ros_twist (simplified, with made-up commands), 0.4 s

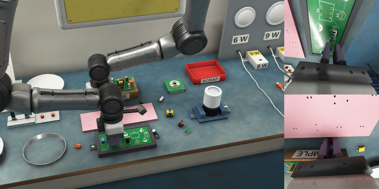R 181 50 833, 0 0 -100, -16 99 0, 12. L -29 40 862, 0 0 -100, -100 0 0, 13. Base. Camera -817 129 1703, 75 -17 -64, -23 -97 0

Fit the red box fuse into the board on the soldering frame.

right_twist: {linear: {x: -0.045, y: 0.006, z: 0.090}, angular: {x: 0.00, y: 0.00, z: 0.00}}
right_gripper: {position: 0.000}
left_twist: {linear: {x: -0.001, y: 0.018, z: 0.057}, angular: {x: 0.00, y: 0.00, z: -0.13}}
left_gripper: {position: 0.013}
cmd_vel: {linear: {x: 0.000, y: 0.000}, angular: {z: 0.000}}
